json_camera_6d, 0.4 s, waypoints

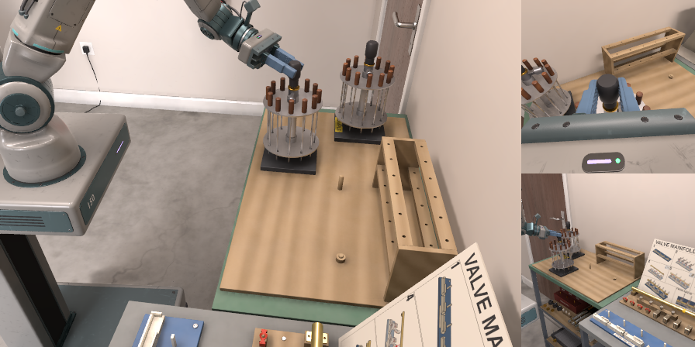R 77 -241 1011, 82 55 -16, -49 54 -69, 28. Camera 691, 0 -79 -61
{"arm": {"position": [0.077, -0.241, 1.011], "rotation": [0.294, -0.641, -0.709, -0.491, 0.535, -0.687], "gripper": 0.028}}

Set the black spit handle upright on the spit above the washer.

{"arm": {"position": [0.077, -0.241, 1.011], "rotation": [0.304, -0.635, -0.710, -0.485, 0.539, -0.689], "gripper": 0.042}}
